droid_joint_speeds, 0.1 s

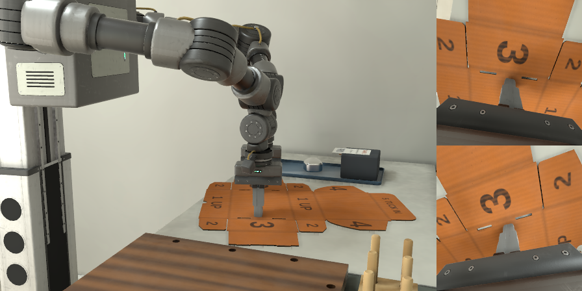R joints 83 -1 -115 77 -64 -1 73, 512 -24 15, 1 0 -100, -100 -10 -1, 0. L joints 85 21 -118 96 -61 -7 80, 487 176 15, -1 0 -100, 100 10 -1, 0. Torso joints 772. Base. Camera 678 -1144 410, -23 95 -20, 97 23 0

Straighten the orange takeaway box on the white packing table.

[-0.11, 0.12, 0.08, 0.22, -0.04, -0.23, 0.55, 1.00, 0.01, -0.17, -0.16, -0.28, 0.16, 0.15, -0.57, 1.00, 0.034, 0.000, 0.000, 0.00]
